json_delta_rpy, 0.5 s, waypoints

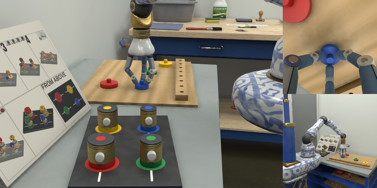R 527 -143 41, -1 0 -100, -87 -49 1, 28, tips 0 -22 146, 19 11 146, -19 11 146. Base. Camera 313 980 399, 18 -92 -34, -98 -19 0

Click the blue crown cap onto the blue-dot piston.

{"arm": {"position": {"x": 0.1, "y": 0.0, "z": -1.3}, "rotation": {"roll": 0.0, "pitch": -0.1, "yaw": 0.0}, "grip": 0.14, "thumb": {"thumb_x": 0.0, "thumb_y": 4.0, "thumb_z": 0.0}, "index": {"index_x": -4.0, "index_y": -2.0, "index_z": 0.0}, "middle": {"middle_x": 4.0, "middle_y": -2.0, "middle_z": 0.0}}, "base": {"forward": 0.0, "left": 0.2, "turn_left": 0.0}}
